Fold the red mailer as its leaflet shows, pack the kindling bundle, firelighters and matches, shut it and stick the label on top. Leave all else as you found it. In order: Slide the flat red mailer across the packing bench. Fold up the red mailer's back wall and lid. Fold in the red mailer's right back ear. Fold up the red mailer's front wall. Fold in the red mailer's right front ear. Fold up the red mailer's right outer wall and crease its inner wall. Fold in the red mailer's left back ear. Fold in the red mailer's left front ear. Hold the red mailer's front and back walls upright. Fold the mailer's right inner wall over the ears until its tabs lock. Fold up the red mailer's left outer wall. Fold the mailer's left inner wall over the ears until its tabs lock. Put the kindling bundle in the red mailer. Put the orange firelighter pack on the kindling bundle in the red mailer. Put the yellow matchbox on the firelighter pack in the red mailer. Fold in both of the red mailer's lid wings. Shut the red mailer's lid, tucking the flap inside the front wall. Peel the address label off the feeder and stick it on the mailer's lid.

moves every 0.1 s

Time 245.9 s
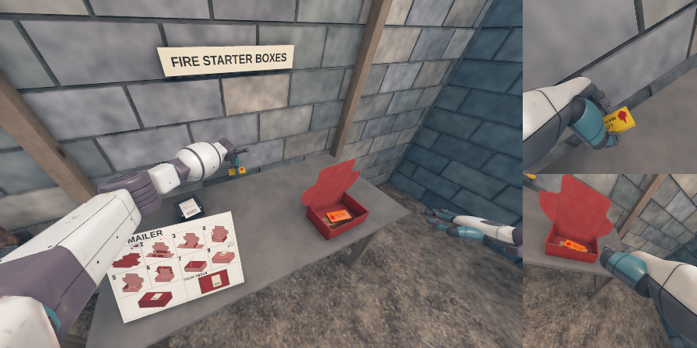C539 R652633325500600500502500600051t577612584i538677620m506689625e671522202 L461661463513599504528500404042t521475653i530412655m505412655e413586332

Rt498500500
hold
Rt501500500
Rt502500500 B500499500
Rt504500501 B500497501
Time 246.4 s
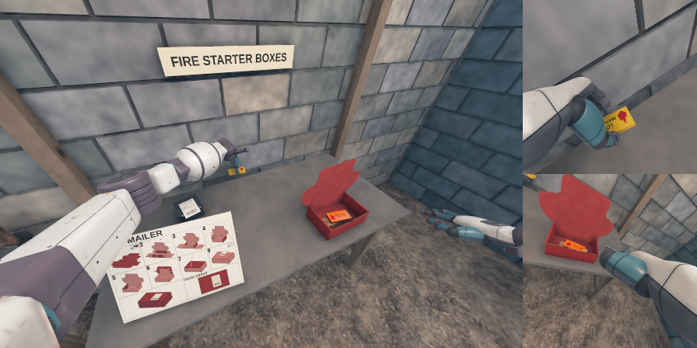C539 R652633325500600500502500600050t576612584i538677620m506689625e671522201 L461661463513599504528500404042t521475653i530412655m505412655e413586332

B499495502
Rt498500500 B499493503
B499491504
B499488505
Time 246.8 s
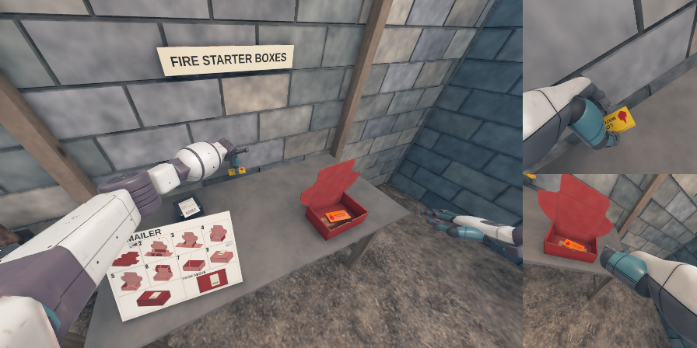C539 R652633325500600500502500600050t576612585i538677620m506689625e671522201 L461661463513599504528500404042t521475653i530412655m505412655e413586332

Rt500500499 B499486506
Rt502500500 L501500500 B499485507
B498483508
Rt499500500 B498481508
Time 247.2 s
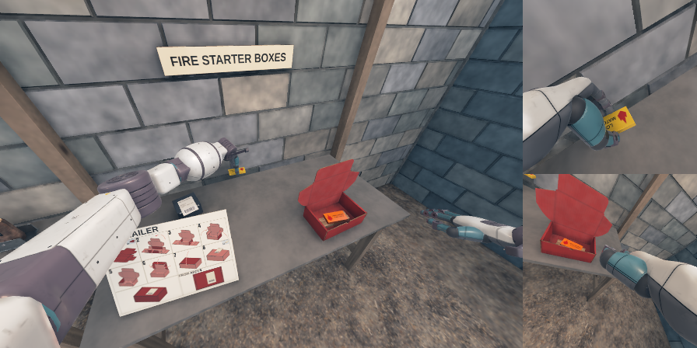C539 R652633325500600500502500600050t576612584i538677620m506689625e671522201 L461661463513599504528500404042t521475653i530412655m505412655e413586332

B498479509
B498477510
Rt501500500 B498475511
Rt502500501 B498474511
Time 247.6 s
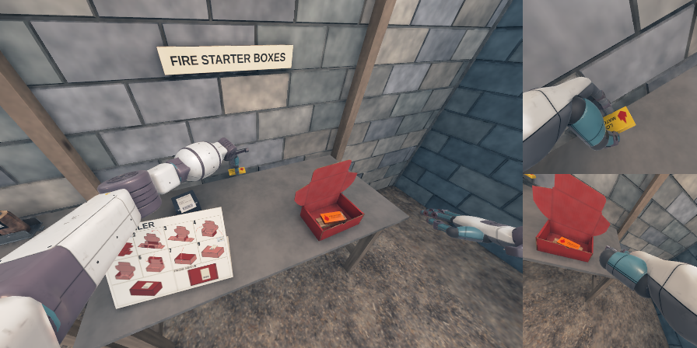C539 R652633325500600500502500600050t575613584i538677620m506689625e671522202 L461661463513599504528500404042t521475653i530412655m505412655e413586332

Rt503500501 B497472512
B497470513
Rt498500499 B497469514
B497468514
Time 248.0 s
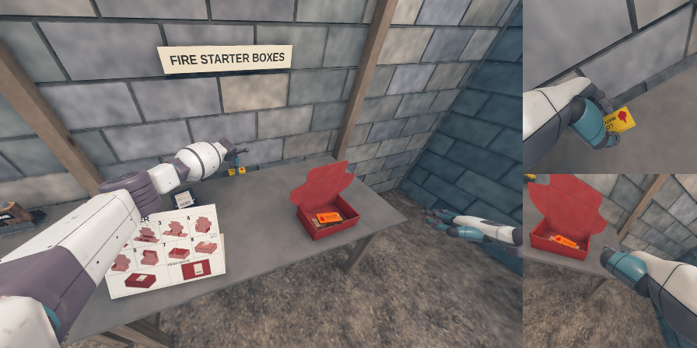C539 R652633325500600500502500600050t577613585i538677620m506689625e671522202 L461661463513599504528500404042t521475653i530412655m505412655e413586332

B497467514
Rt500499500 B497465515
Rt502500501 B497464516
B497463516
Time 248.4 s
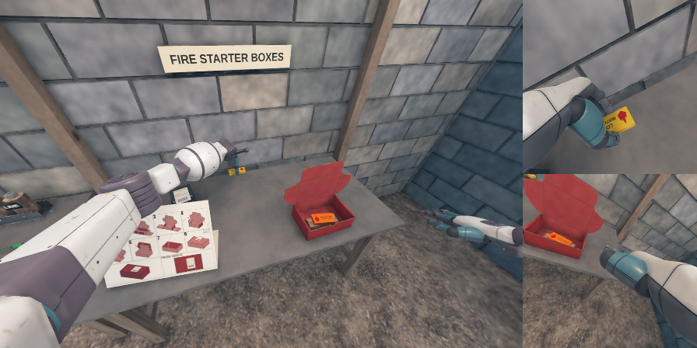C539 R652633325500600500502500600051t575612584i538677620m506689625e673522202 L461661463513599504528500404042t521475653i530412655m505412655e414586331

Rt499500500 B497462516
B497461517
B497461517
Rt501500500 B497460517
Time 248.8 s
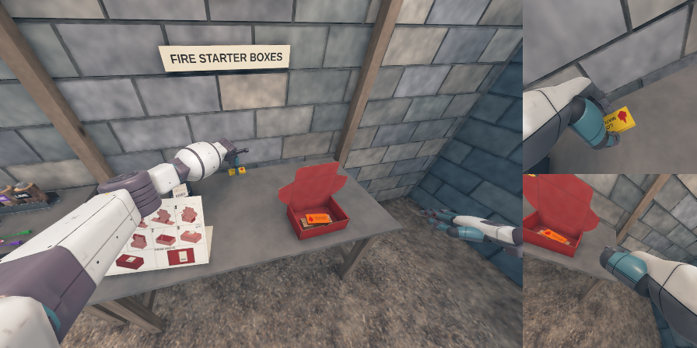C539 R652633325500600500502500600051t575612584i538677620m506689625e673522202 L461661463513599504528500404042t521475653i530412655m505412655e414586331

Rt502500500 B496459517
Rt504500501 B496459518
B497459518
Rt498500500 B497459518
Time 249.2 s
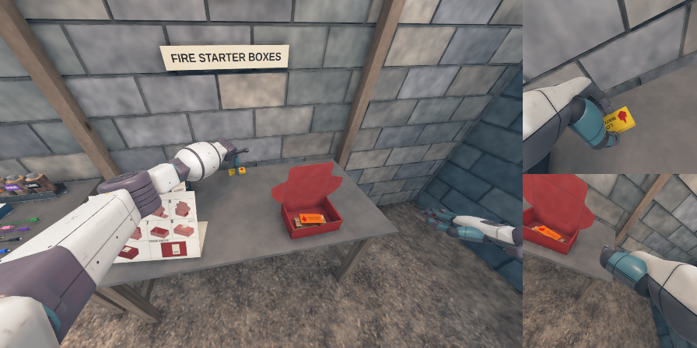C539 R652633325500600500502500600051t578612585i538677620m506689625e671522202 L461660463513599504528500404042t521475653i530412655m505412655e413586332

Rt496500499 B497458518
Rt497500499 B496458518
Rt500500499 B496459518
Rt502500500 B496459518
